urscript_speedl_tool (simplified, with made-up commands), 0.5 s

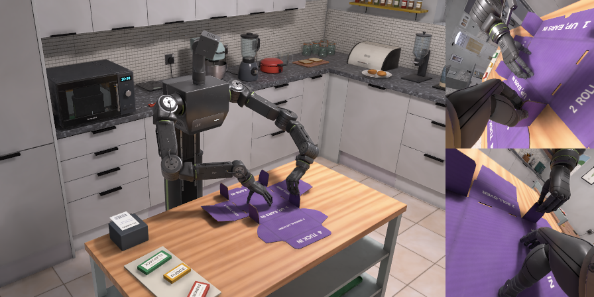R 180 1094 1763, 2 100 0, 100 -2 -6, 81, tips 13 -10 103, 18 89 104, 4 90 105, -10 90 102, -24 88 86. L 338 1045 1771, 14 97 -20, 87 -2 50, 0, tips 14 -33 104, 18 -43 105, 7 -43 105, -11 -41 102, -23 -40 92. Base. Camera 1107, 1 42 91, 100 -1 0

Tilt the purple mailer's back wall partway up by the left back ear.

right: speedl(in_tool([0.001, 0.001, 0.000, 0.00, 0.00, 0.00]), a=5)
right: rq_move(0)
right: set_thumb([0.000, 0.000, 0.000])
right: set_index([0.000, 0.000, 0.000])
right: set_middle([0.000, -0.003, 0.000])
right: set_ring([0.000, 0.000, 0.000])
right: set_little([0.000, 0.000, 0.000])
left: speedl(in_tool([0.056, -0.005, -0.022, 0.00, -0.11, 0.01]), a=5)
left: rq_move(255)
left: set_thumb([0.000, -0.002, 0.000])
left: set_index([0.001, -0.002, 0.001])
left: set_middle([-0.001, 0.001, -0.002])
left: set_ring([0.000, 0.000, 0.000])
left: set_little([0.000, 0.000, 0.000])
set_base([0.000, 0.000, 0.000])
